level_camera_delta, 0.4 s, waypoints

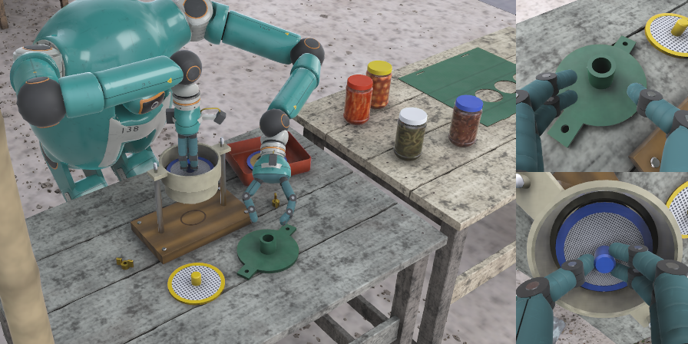R -145 919 1323, 0 100 0, 2 0 -100, 13, tips 0 -15 146, 12 15 147, -12 15 147. L 35 1046 1279, -6 58 -81, -100 0 7, 50, tips 0 35 145, 12 -33 147, -12 -33 147. Base. Camera 1110, 1 58 81, 100 -1 0

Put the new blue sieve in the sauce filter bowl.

R500531500500500500487t500505498i500496499m500495499 L500500500t500500500i500500500m500500500
